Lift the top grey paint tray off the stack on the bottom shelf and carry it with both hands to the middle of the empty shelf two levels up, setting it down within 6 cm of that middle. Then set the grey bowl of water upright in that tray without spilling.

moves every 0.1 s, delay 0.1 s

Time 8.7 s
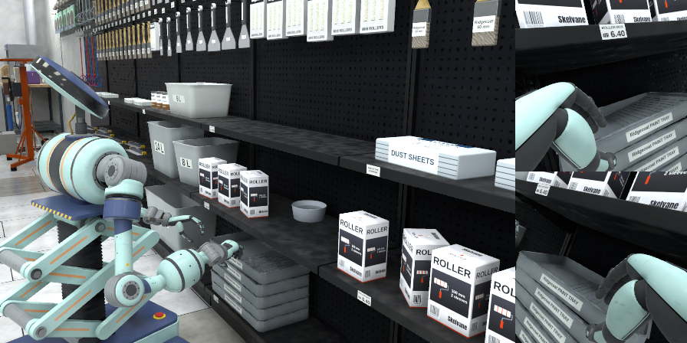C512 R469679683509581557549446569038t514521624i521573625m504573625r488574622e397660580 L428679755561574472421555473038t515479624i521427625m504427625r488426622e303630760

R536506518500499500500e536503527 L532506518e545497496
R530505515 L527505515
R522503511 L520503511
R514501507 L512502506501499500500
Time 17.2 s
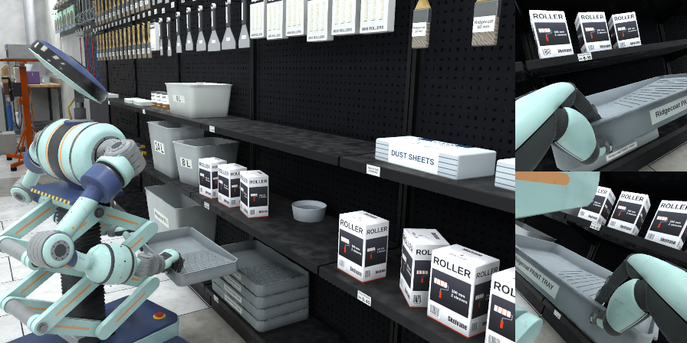C512 R416678655509581558547446570001t516537623i521555626m505551623r488556620e355619553 L374682727561574472421555474000t516464624i521446625m508452622r488452620e254623735

R496500497e510501495
R498500498e511502496 L499498499
Rt499535481i498475487m499499501r500496498e511503496 Lt501463480m498509493r500499501
Re511503495
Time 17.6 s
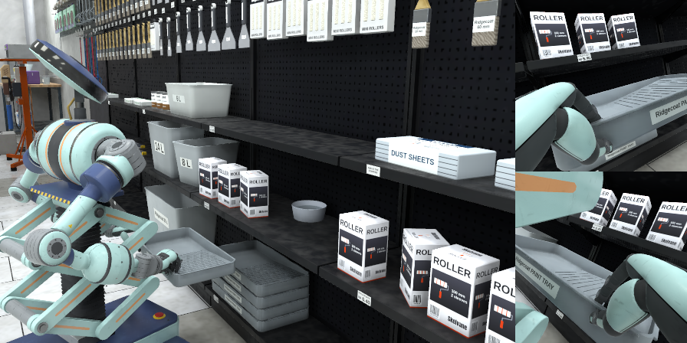C512 R415678655508581558546446570001t516537624i521555626m505551623r488556620e353617552 L373682726561574472421555474000t516464624i520446625m507452622r488452620e253622734

L500499499
L500499499500500498500m501506496
hold
R499498498 L499498499
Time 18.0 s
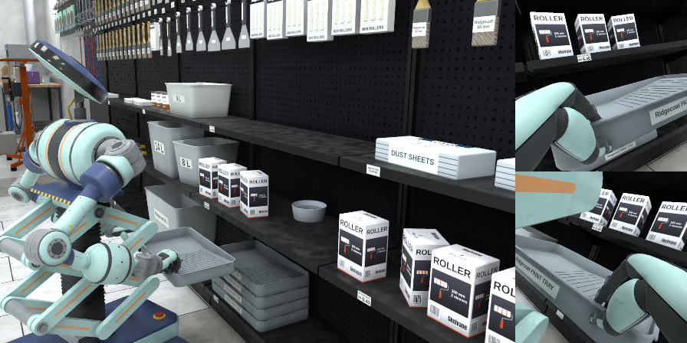C512 R415678655508581558546446570002t516537624i521555626m504551623r488555619e353618552 L373682726561574472421555474000t516463624i520446625m504452621r488451621e253622734

R499496498e511498496 L499495499e504497503
R499493498e510495496 L500491499e504494503
R498489498e510491497 L500488500e504490503
R499486498t498535481m500500501e510489496 L500485499e504488502
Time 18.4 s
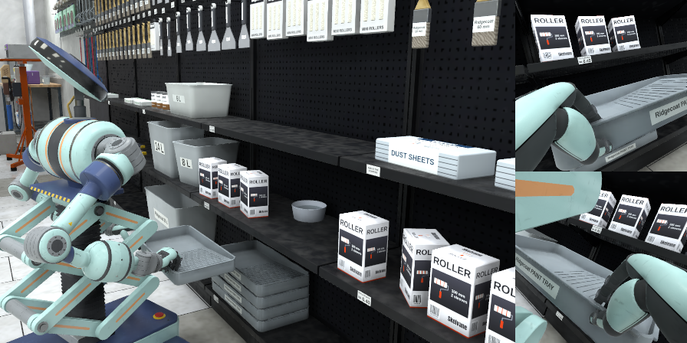C512 R415675655508581558546446570002t516537624i521555626m504551623r488555619e353616552 L373679726561574472421555474000t516463624i520446625m504452621r488451621e253620734

R499482498501499500500e510485496 L499482499e504484503
R499480498e511483496 L499479499e504482503
R498478498e512481495 L499476500e504480503
R498474498e514479493 L500473500e503478504
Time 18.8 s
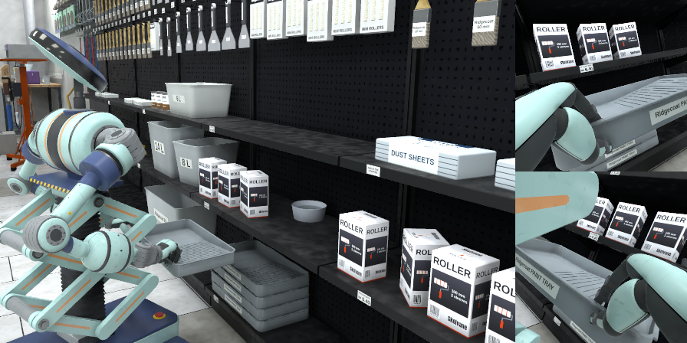C512 R415667655508581558546445570002t516537624i521555626m504551623r488555619e353608552 L373671726561574472421555474000t516463624i520446625m504452621r488451621e252613734

R499474498e514479493 L500474499e503479504
R499477498e513481494 L499476499e504479504
R499480498t497535481m500501502r501498499e512483496 L499478499e504480503
R499479498e512482496 L500477499e505480503
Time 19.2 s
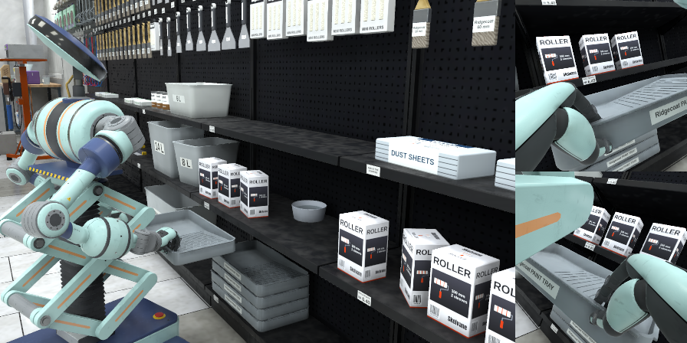C512 R415657655508581558546446570002t516537624i521555626m504551623r488555619e354598551 L373661726561574472421555474000t516463624i520446625m504452621r488451621e252603734

R499478498e512482496 L500477499e505480503
R498478498e512482496 L499478499e505480504
R498479498e513482495 L499478499e505481504
R498480498e513483496 L499479499e505481504
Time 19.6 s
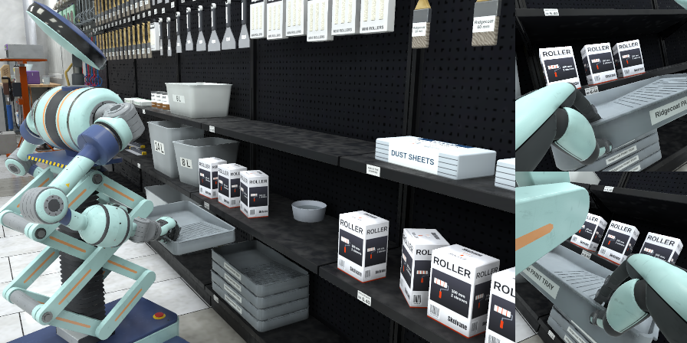C512 R415647655508581558546446570002t516537624i521555626m504552623r489555619e354588551 L373651726561574472421555474000t516463624i520446625m504452621r488451621e252594733

R499479498e513483496 L500478499e505480504
R499478498e514482495 L500477499e505480504
R499479498e513482496 L499477499e505480504
R498479498e513483496 L499478499e505480504
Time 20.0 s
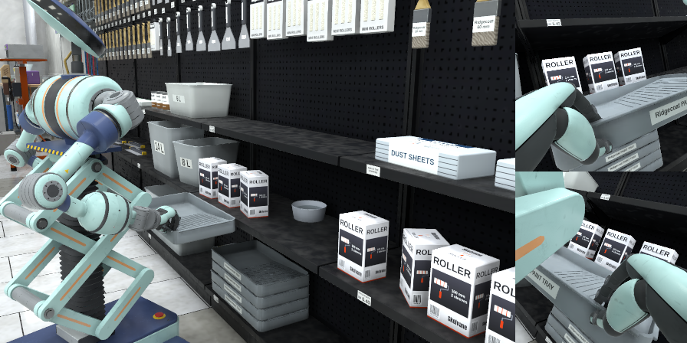C512 R415638655508581558546446570002t516537624i521555626m504552623r489555618e354579551 L373642726561574472421555474000t516463624i520446625m504452621r488451621e252584733

R498479498e513483496 L499479499e505481504
R498478497e514482494 L500477499t500464480i499522489m500508495e505480505
R499480497e514483495 L499478499e505481505
R499480498t496535481i497474486m500502503r499499500e514484495 L499478499e505481504
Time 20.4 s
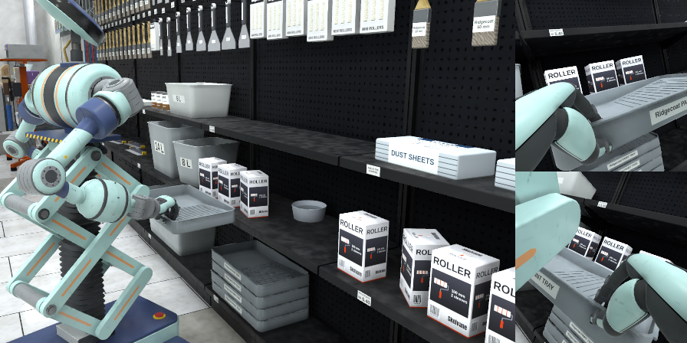C512 R415628655508581558547446570002t516537624i521555626m504552623r489555618e353570551 L373633726561574472421555474000t516463624i520446625m503452621r488451621e252575733

R498481498e514485496 L499480499m502505497e506482504
R498481498e514484496 L499480499e506481505
R498480497e514483495 L499478499e506481505
R499479497e514483495 L500478499i498522490m501507496e506481505
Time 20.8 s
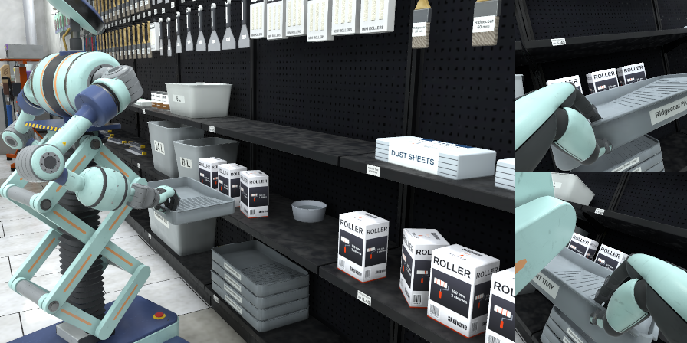C512 R415620655508581558546446570002t516537624i521555626m505552623r488555619e353561551 L373624726561574472421555474000t516463624i521446625m504452622r488451621e252566733

R498479497e515483495 L499478498e506481505
R498478498e516483494 L499477499e506480505
R498477498e516483494 L499476499i497521490m502505496e506480505
R498480498e515484495 L499479499e506481505
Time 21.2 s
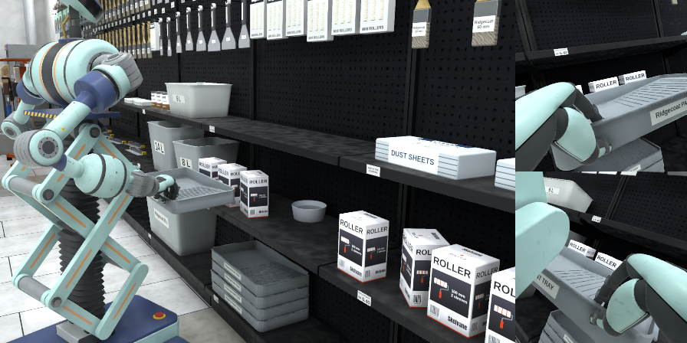C512 R415610655508581558546445570002t516537624i521555626m505552623r488555619e353551551 L373614726561574472421555474000t516464624i522446626m503453621r488451621e252557733

R498481497e515484495 L499480499e507481505
R498478497e517483494 L500477499e506480505
R498478497e517483494 L500477499e506480505
R498478498e517483494 L499477498e506480505
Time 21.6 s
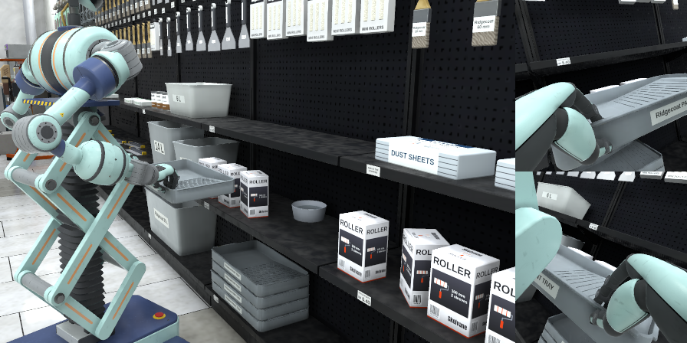C512 R415601655508581558546445570002t516537624i521555626m505552623r488555619e353542551 L373605727561574472421555474000t516464624i522446626m504452621r488451621e252548733

R498479498e516484495 L499477498m501507496e506480506
R498479498e517484494 L499477499e506480506
R498479497e517484494 L499478499e507481505
R498479497e517484494 L499478498e507481505
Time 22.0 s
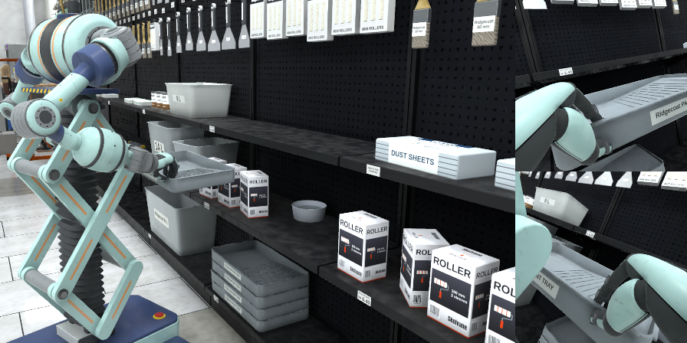C512 R415592655508581558546445570002t516537624i521555626m505552623r488555619e353533551 L373596727561574472421555474000t516464624i522446626m503453621r488451621e251538733

R498479497t495536481m499503503e517484494 L499478498e507481506
R498480497e517485494 L499478499e507481506
R498482497e517486495 L499480499e508482505
R498484497e515487498 L499483499e509483505
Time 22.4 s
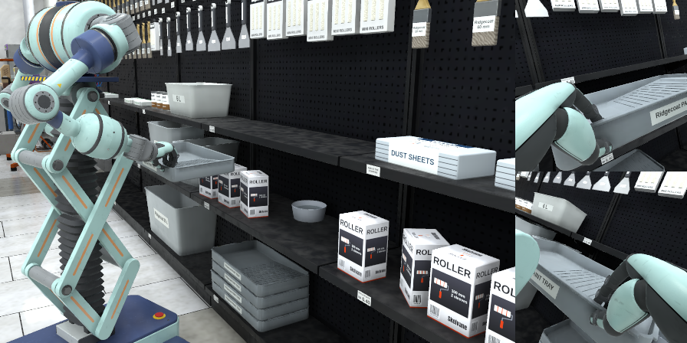C512 R415583655508581558546445570002t516537624i521555626m504552624r488555619e352523551 L373587726561574472421555474000t516464624i522446626m503453621r488451621e251529733

R498488497e514490499 L499487499e509486505
R498491497e515495497 L499490499e509491506
R499494497e517500495 L499493499e507496506
Re518504493 Le507500506
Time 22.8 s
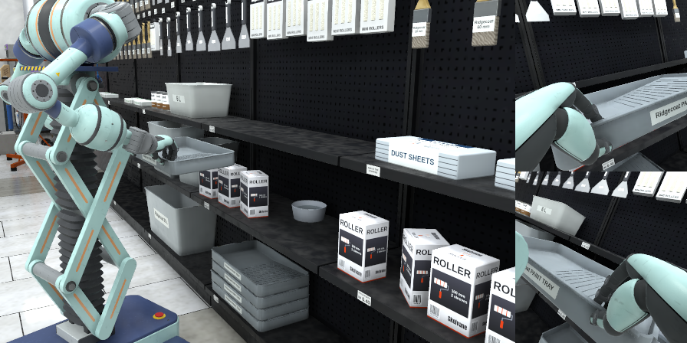C512 R415578655508581558547445570002t516536624i521555626m504552624r488555619e351517553 L373582726561574472421555474000t516464624i522446626m503453621r488451621e252522733

R498499497
hold
hold
hold
R500494498501498500500 L501493500501500498500
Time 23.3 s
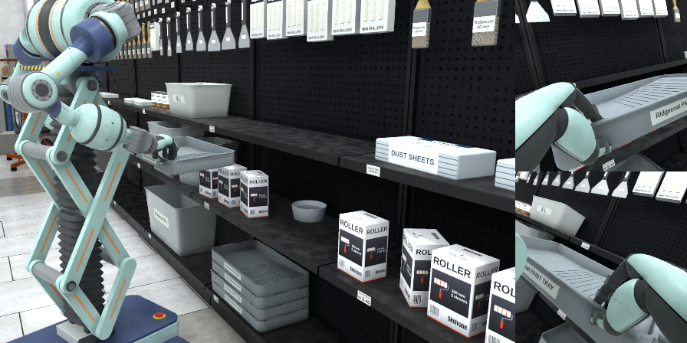C512 R415578655508581558547445570002t516537624i521555626m504552624r488555619e351516553 L373582726561574472421555474000t516464624i522446626m503453621r488451621e252522733

R502488499502498498500e528501485 L504487501502500497500
R505478501503499497500t495536480r501500501e535499481 L507477503502501495500
R507471502503499496500 L510469505503501494500
R509469503503499496500 L511467505503500494500
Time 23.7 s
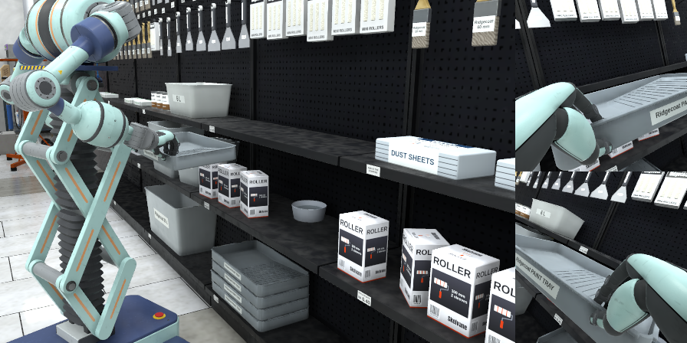C512 R416573655510580559545443569002t516536624i521555626m504552624r488555619e355515550 L375576727563573473422558475000t516464624i522446626m503453621r488451621e252521733

R509470501 L511468504502500495500
R509471500502498498500 L511470504501500496500
R515472500e605481471 L517472502501500497500
R520476500502498500500e607479481 L523475501
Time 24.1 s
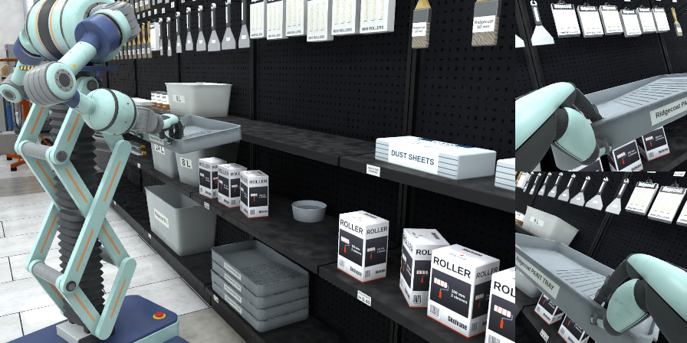C512 R422559658514578561542440568002t515537624i521555626m504552624r489555619e371510540 L380563730567570475426563477000t516464624i522446626m503453621r488451621e252520736

R527481498i497473485r500499500e593480492 L530478499
R537485498e576484501 L539483497500501499500
R545489497500498502500e566486506 L546488494499501500500t499463480i497522489m502507495r499499501
R549490496 L550489493499500500500
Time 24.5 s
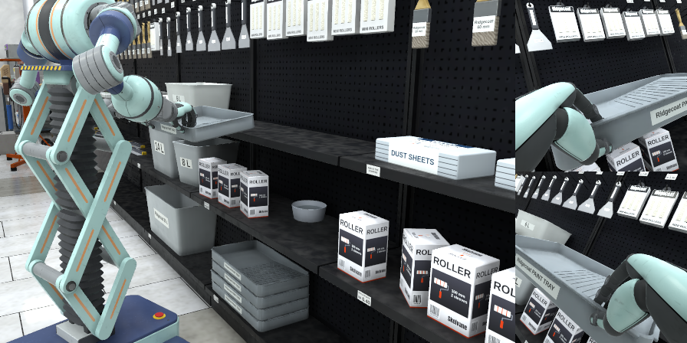C512 R435551658515578561542439567002t515536624i521555626m504552624r489555619e401501534 L394555731567570475426563477000t515464624i522446626m503453621r488451621e262524740

R550492495500499502500m500501502 L551491491500500500500
R550494494500499502500 L551493490500501500500
R550495493500498502500 L551493489499501501500
R550495492499498502500 L551495488
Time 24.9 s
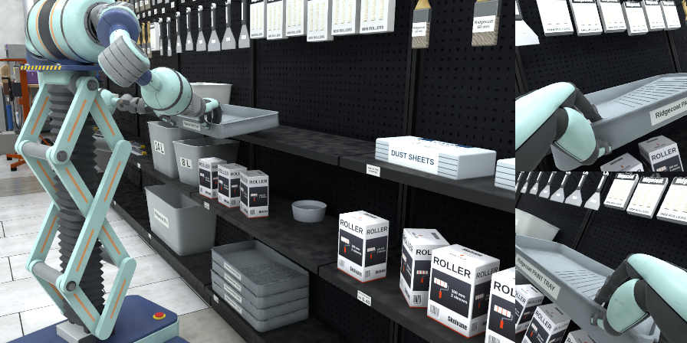C512 R457548657512579561543441568003t515536624i521555626m504552624r489555619e414497536 L416552729565571474424561476000t515464624i521446625m503453621r488451621e283533742

R551496491499499502500 L552496487499500500500
R551497491499499502500 L552496487499500500500
R551496490499499502500e535502517 L552496486499501501500
R550496490500499502500e536500518 L551496486499501501500e562490501
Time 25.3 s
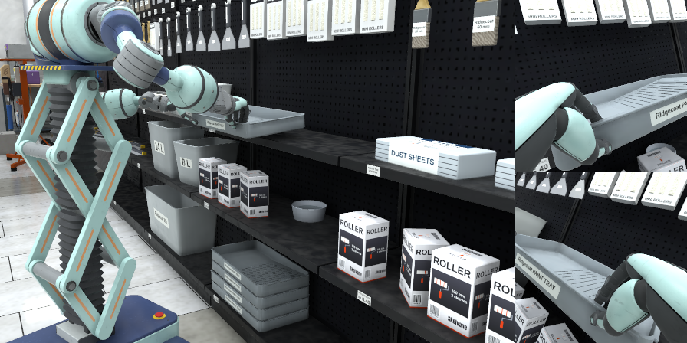C512 R479546653510580559545443569003t515536624i521555626m504552624r489555619e422499539 L438550726563573473423558475000t515464624i521446625m503453621r488451621e306537741

R549497491500499502500e535503520 L550497487
R547497492499499502500e534504522 L548498487499500500500
R539499494 L540500489499500501500
R529501496500498502500 L531501491499501500500
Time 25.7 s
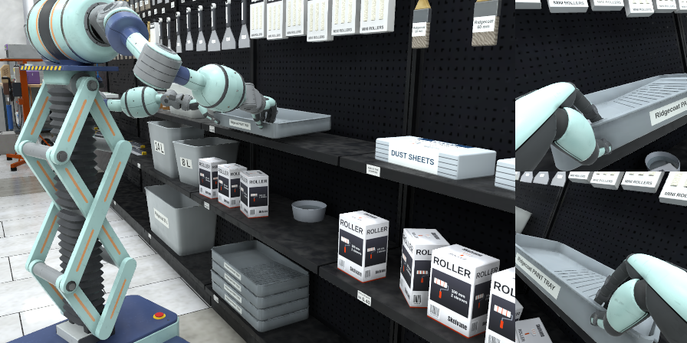C512 R501546650508581558547446570003t515536624i521555626m504552624r489555619e432500545 L459550722561574472421555474000t515464624i521446625m503453621r488451621e328534739

R518504498500498502500 L520505493499501500500
R509506500 L511507495
R501506500500499501500 L504507496
R498506500 L501507496m502508495
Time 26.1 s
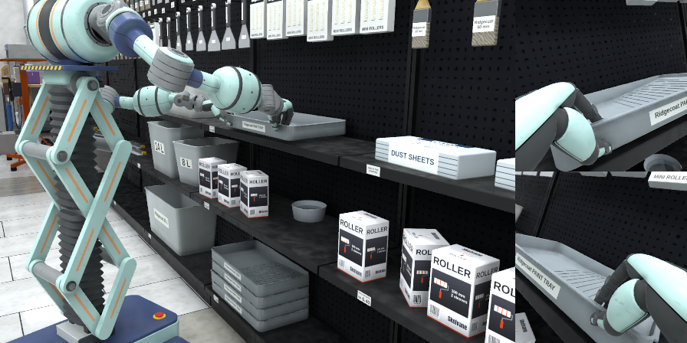C512 R512548649506582557548447570003t515536624i521555626m504552624r489555619e438502550 L469552722559575471419553473000t515464624i521446625m503453621r488451621e339531737

R497504499 L499505495
R496502499 L499503495
R496502499 Lm498506496
L499500494m498505497
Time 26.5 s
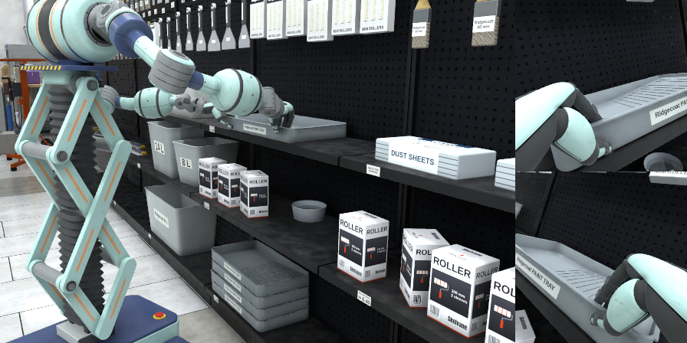C512 R512550649506582557548448570003t515537624i521555626m504553624r489555619e438503550 L470554722559575471420553473000t515464624i521447625m507452622r488451621e339531736

L499500494m499506496
Lm501508495
hold
R496502499500499500500t497521491i499484493m500500501 L499500495499501500500t499478492i499513495m500504498r500500501
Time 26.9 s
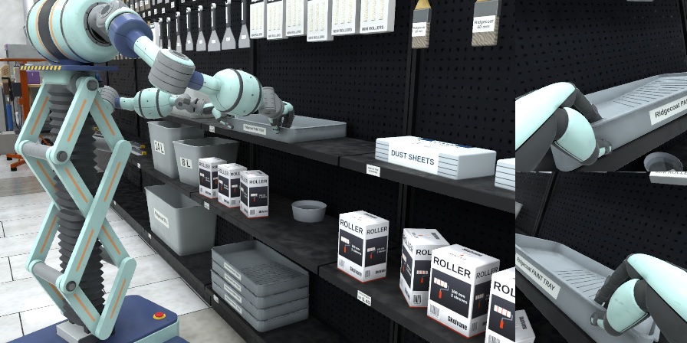C512 R512550649506582557548448570003t515537624i521555626m504553624r489555619e438503550 L470554722559575471420553473000t515464624i521446625m505452622r487451621e339531736

Rt500502499i500498499m500499500r500499500 Lt500498500i500501500m501500500r500500501
Rt500499500i500501500m500501500r500501500 Lt500501500i500499500m501499500r500499500
Lm500499500r500498500
R496502498t499500500i500501500m500502501r500502500 Lt500499499i500499500m500499500r500498500
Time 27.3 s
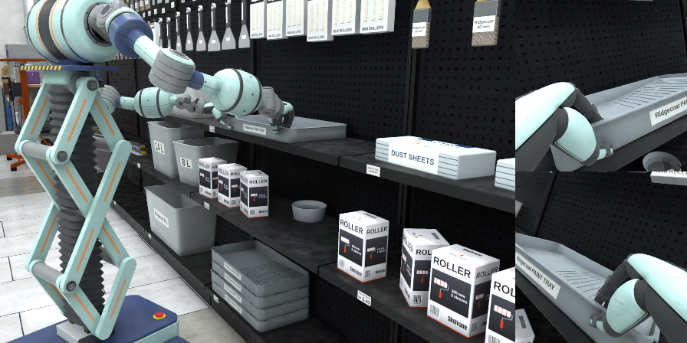C512 R512550649507582556548448571006t516534624i521557626m504553624r489555619e438503550 L470554722559575470419552473004t516467625i521445626m505451622r488451621e339530737

Rt499500500m500502501r500502500 Lt500499499i500499500m500498500r500498500
Rt499496499i500503499m500506500r500505500 Lt500503499i500496499m500495500r500495500
Rt499492500i500508499m500512500r500510501 L498501496500500500500t500506500i500490499m500489502r500492499
Rt500488500i501512499m500517500r499512502 Lt500510500i500486499m499485503r500488500
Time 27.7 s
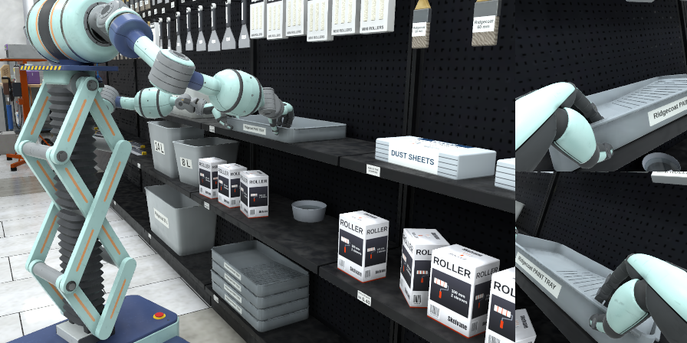C512 R512550649506582557547448571011t515532624i521560626m504557624r489559619e438503550 L470554721559575470419553473009t515468624i521442625m505448622r488446621e339531736

Ri501512500m500513501r499513502 Lt500509500i500488500m499485502r500485501
Rt500495500i500506500m500506501 Lt500505500m499490501
Rt500499500i500501500r500504500 Li500498501m500494501r500492500
Rr500500499
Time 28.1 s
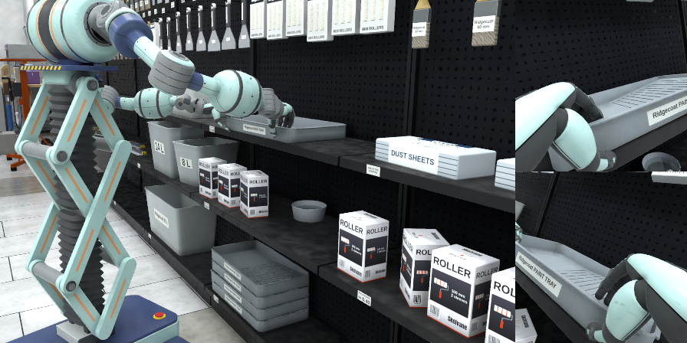C512 R512551649506582557547448571035t515522624i521572625m504571625r488573622e438504551 L470555721559575470419553473033t515478624i521429625m504431625r488431622e339531736

Rr500498500 Lm500499500
R498497499 L498497497
R497494499 L498494497
R497488499 L498488497
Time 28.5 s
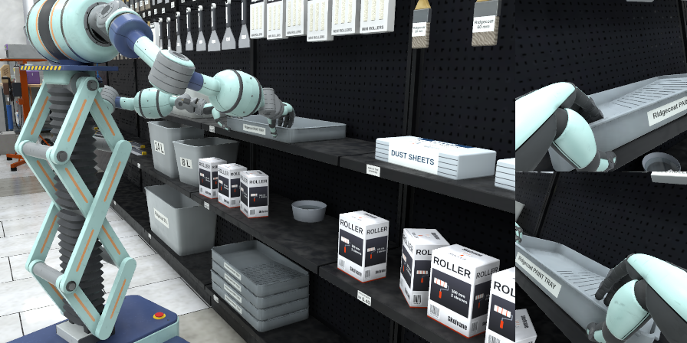C512 R512550649506582557547448571034t515522624i521571625m504571625r488572622e438503550 L470554721559575470419553473034t515478624i521429626m504429625r488428621e339531736

R497481498 L498482497
R496477498e512481500 L497477497
R495475498e512479500 L496475496
R491476496e507483498 L492476494
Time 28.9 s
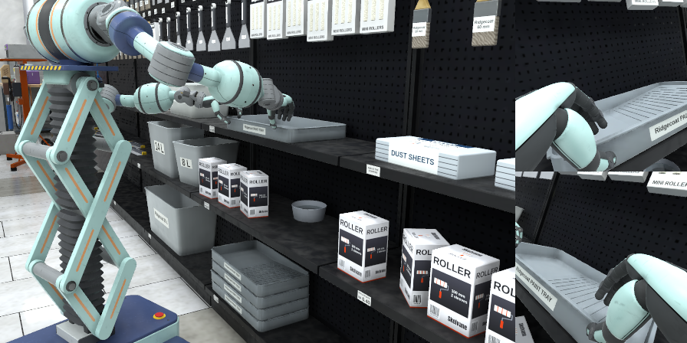C512 R511542649506582557547448571034t515522624i521571625m504571625r488572622e438498548 L469546721559575470419553473034t515478624i521429626m504429625r488428621e339530738

R483481491e496495495 L483481490
R473487485e483507491 L473488483
R463492478e470516489 L463492477
R458496475e462522490 L458497475
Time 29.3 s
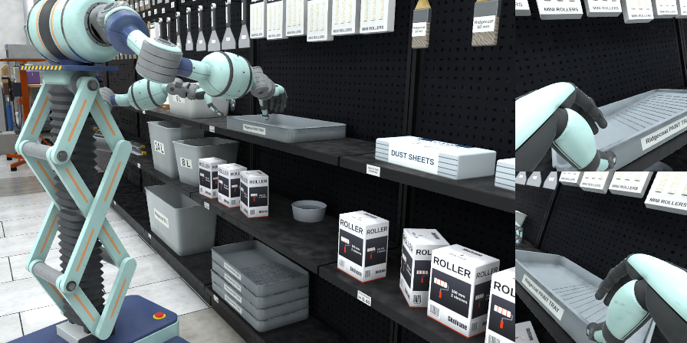C512 R503535644506582557547448571034t515522624i521571625m504571625r488572622e432497543 L461539716559575470419553473034t515478624i521429626m504429625r488428621e335532738

R458497476e460526495 L458498475
R465499479500500500500e464526500 L464499478
R476499485e477521504 L475499485500500500500
R486500491e493513505 L486500491
